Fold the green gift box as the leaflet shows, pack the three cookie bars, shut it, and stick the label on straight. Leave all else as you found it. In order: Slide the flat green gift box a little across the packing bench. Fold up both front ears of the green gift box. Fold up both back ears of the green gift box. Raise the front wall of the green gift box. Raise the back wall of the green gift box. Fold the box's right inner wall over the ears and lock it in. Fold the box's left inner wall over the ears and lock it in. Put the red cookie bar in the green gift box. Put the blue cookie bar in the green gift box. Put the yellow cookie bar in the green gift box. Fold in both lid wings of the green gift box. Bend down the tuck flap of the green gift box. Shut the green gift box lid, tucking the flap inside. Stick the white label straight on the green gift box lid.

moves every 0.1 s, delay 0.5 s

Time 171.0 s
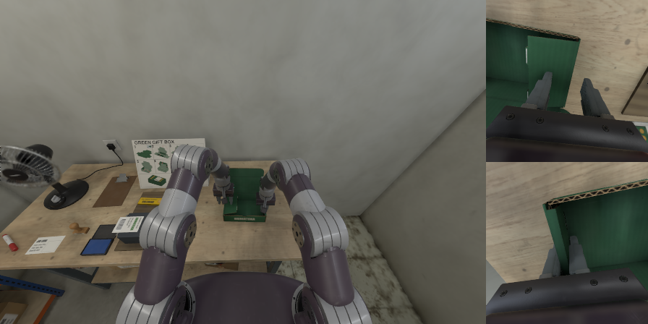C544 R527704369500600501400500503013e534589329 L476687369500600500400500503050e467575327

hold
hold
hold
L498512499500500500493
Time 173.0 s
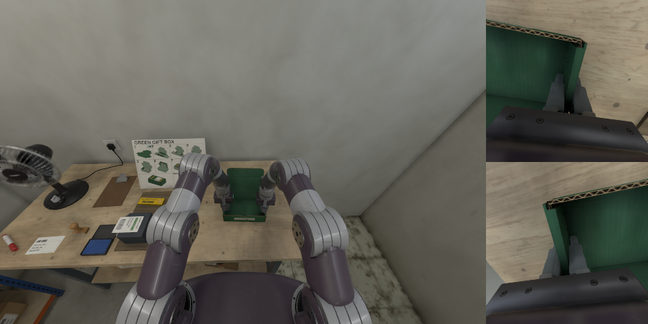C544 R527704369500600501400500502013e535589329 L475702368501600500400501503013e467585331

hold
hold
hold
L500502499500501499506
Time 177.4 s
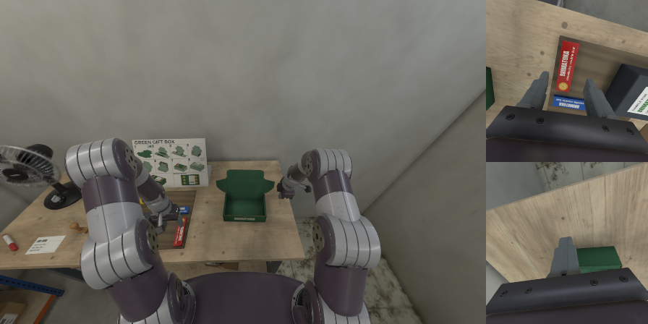C544 R549683375491598518495517402000e552573321 L422677333501600499400501492060e433555306

R501499498
hold
hold
L500518504501499500500
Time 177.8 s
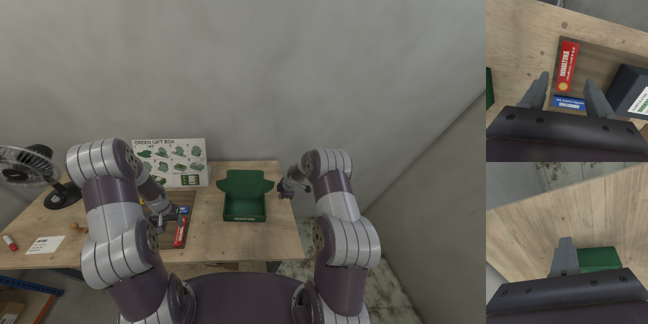C544 R549683375491598518495517402000e552573321 L422677333500600499400500492060e433555306

L499536508501499500497
L499548509500499500500
L499549508500499500500
L500542503
L500530500
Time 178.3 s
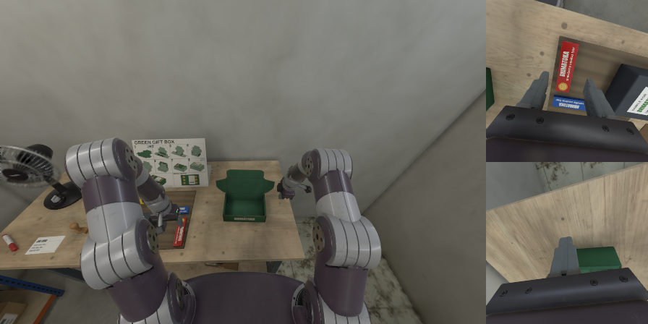C544 R550683375491598518495517402000e552572321 L422677333500600500400500492060e432557308

L501515498
L501504498501500500497
L500500499501500500497
L500499500501500500497
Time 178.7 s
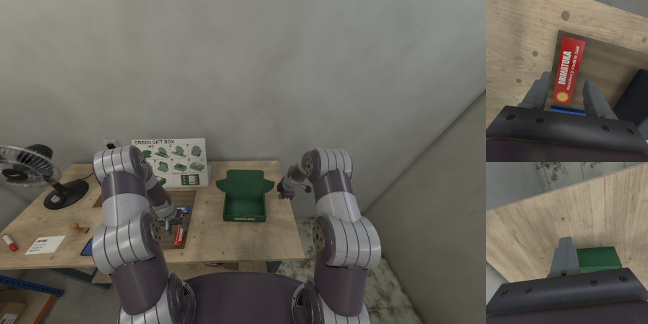C544 R550683375491598518495517402000e552572320 L421699336501600499400501491057e428574320

hold
L500499499500500501497
hold
L501499499500500500497
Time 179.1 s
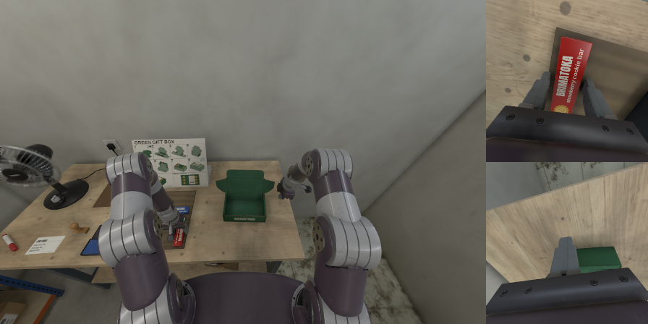C544 R550683375491598518495517402000e552572320 L421703336501600500400501491054e427577322

hold
L500499499500500500497
hold
L500500499500500500497
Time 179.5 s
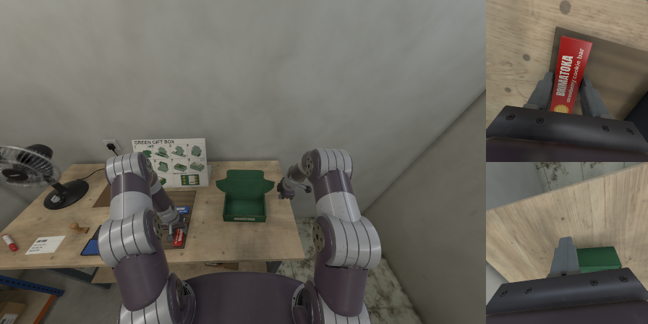C544 R550683375491598518495517402000e552572320 L421703336500600500400500491048e428577322

hold
L501499499500500500497
hold
L500499499500500500497
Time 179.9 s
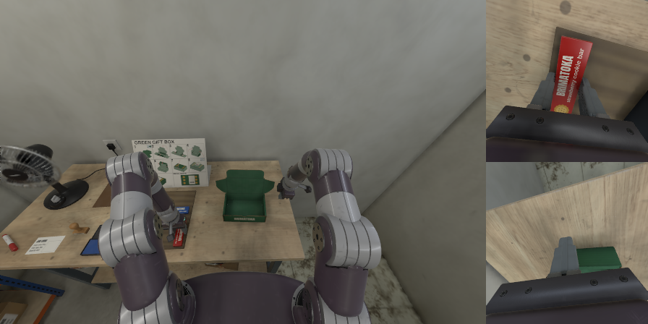C544 R550683375491598518495517402000e552572320 L421703336500600500400500491042e427577322

hold
L500500499500500500497
hold
hold
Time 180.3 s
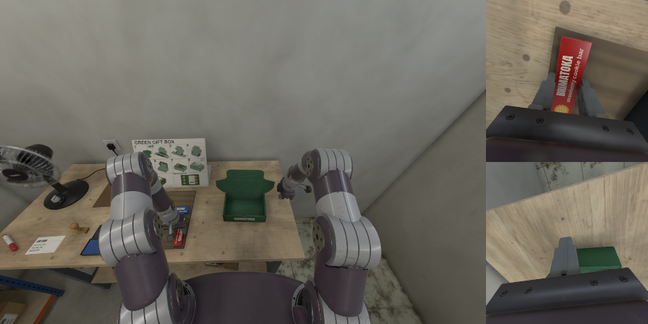C544 R550683375491598518495517402000e552572320 L421703336500600500400500491039e428577322

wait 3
L502484501
L505469504500502500500
L513467510500514500500
L522474516500528500500
L527480523500535500500
L529483526500537499500
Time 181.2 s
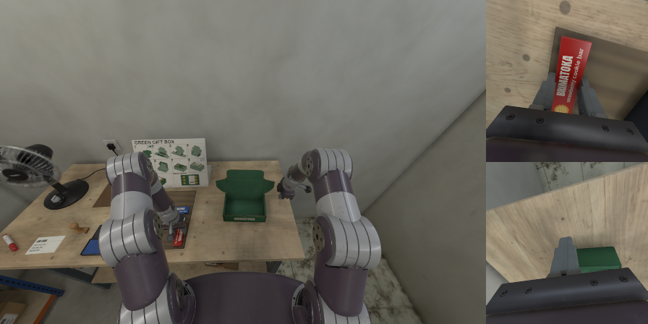C544 R550683375491598518495517402000e552572320 L422701336500600499400500490038e428575321

L530484526500537499500
L531484526501537499500
L532486524501537499500
L534488521500537500500
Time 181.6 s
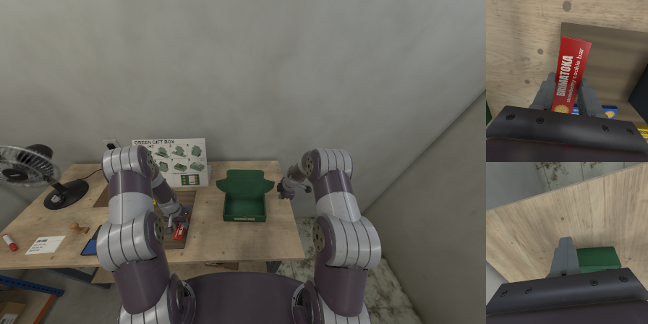C544 R550683375491598518495517402000e552572321 L428690342500600500402500517038e437567319

L536491518500537500500
L538493517501537499500
L539495514501537499500
L541497510500534499500
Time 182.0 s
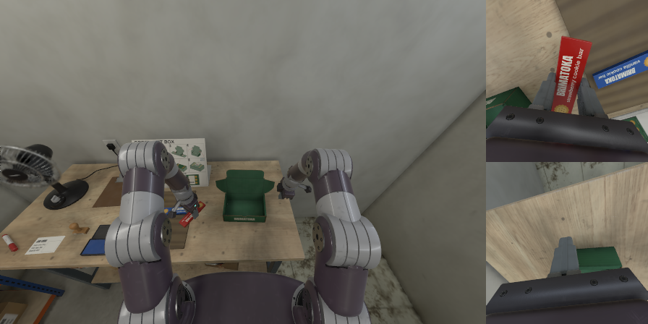C544 R550683375491598518495517402000e552572320 L440684353500600500425501566038e446565319

L544498508500525499500
L547499505501514499500
L550500502
L551501500
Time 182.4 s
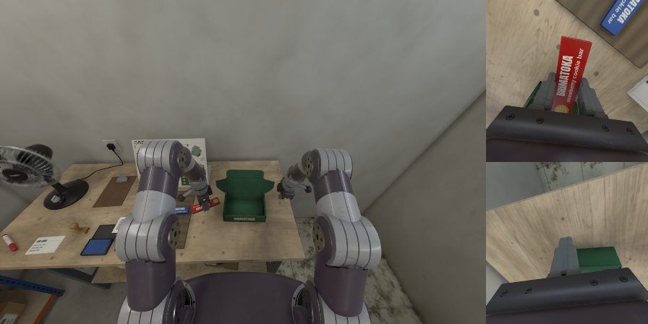C544 R549683375491598518495517402000e552572320 L458681362500600499478501598038e456566321

L552502499
L550505499
L539519500500500499500
L525534500
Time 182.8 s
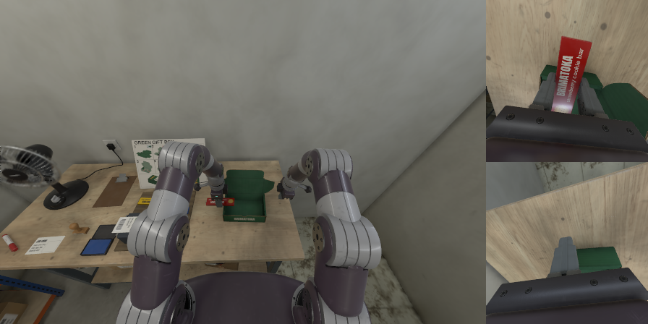C544 R549683375491598518495517402000e552572320 L477680365500600500503500600038e468569321

L512543500
L503543500
L499534500
L498523499
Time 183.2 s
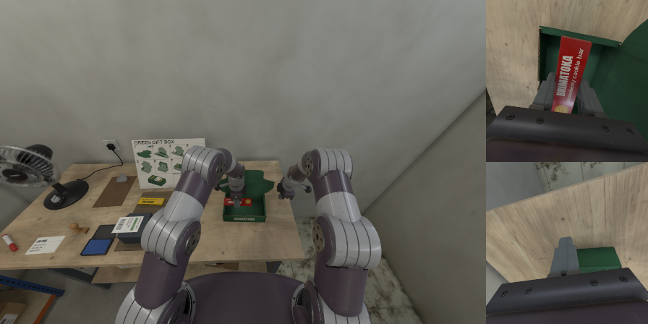C544 R549683375491598518495517402000e551572320 L496682365500600500503500600038e479575322

L498512499
hold
hold
hold
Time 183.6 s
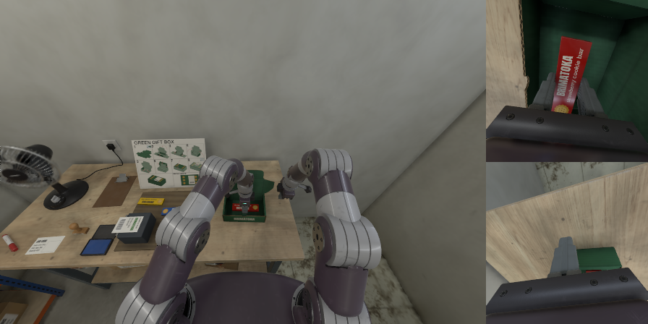C544 R549683375491598518495517402000e551572320 L501700365500600499504501600038e483588326

hold
hold
L499499500
hold
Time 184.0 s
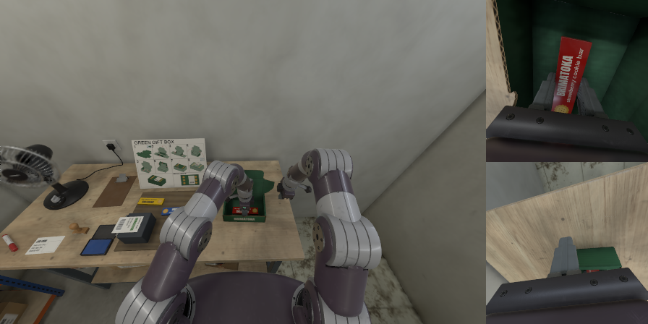C544 R549683375491598518495517402000e551572320 L501704366501600500503500600038e484591327

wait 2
L499498499
hold
L499498499500500500517
L499498499
L499490499500500500511
L499477498
